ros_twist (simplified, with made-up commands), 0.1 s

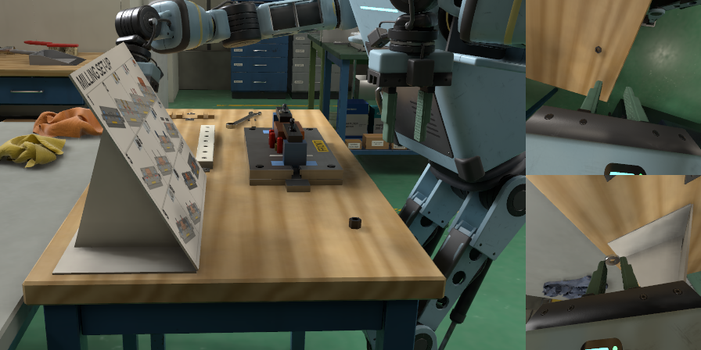R 688 -16 104, 23 40 -88, -88 48 -1, 24. L 301 406 163, 0 0 -100, -100 8 0, 39. Base. Camera 757 1215 375, -27 -92 -30, -96 28 2

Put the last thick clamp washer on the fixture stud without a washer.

right_twist: {linear: {x: -0.029, y: 0.004, z: 0.102}, angular: {x: 0.00, y: 0.00, z: 0.04}}
right_gripper: {position: 0.000}
left_twist: {linear: {x: 0.000, y: 0.000, z: 0.000}, angular: {x: 0.00, y: 0.00, z: 0.00}}
left_gripper: {position: 0.039}
cmd_vel: {linear: {x: 0.000, y: 0.000}, angular: {z: 0.00}}
